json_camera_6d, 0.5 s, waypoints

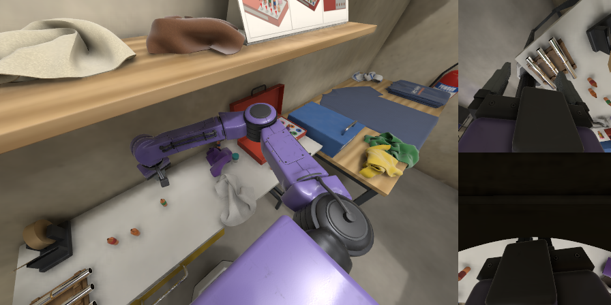R -285 92 621, -23 48 84, 67 -55 50, 16. L -465 365 254, 1 67 74, 21 -73 66, 94. Base. Head -38 48. Camera 554, 0 -67 -74
{"right": {"position": [-0.285, 0.092, 0.621], "rotation": [-0.707, -0.679, 0.198, 0.670, -0.552, 0.497], "gripper": 0.016}, "left": {"position": [-0.465, 0.365, 0.254], "rotation": [-0.978, -0.151, 0.144, 0.208, -0.726, 0.655], "gripper": 0.094}, "base": [0.000, 0.000, 0.000], "head": [-0.665, 0.838]}

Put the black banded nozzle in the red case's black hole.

{"right": {"position": [-0.271, 0.058, 0.576], "rotation": [-0.706, -0.680, 0.198, 0.670, -0.551, 0.497], "gripper": 0.000}, "left": {"position": [-0.465, 0.365, 0.254], "rotation": [-0.978, -0.151, 0.143, 0.208, -0.726, 0.655], "gripper": 0.094}, "base": [0.000, 0.000, 0.000], "head": [-0.665, 0.838]}
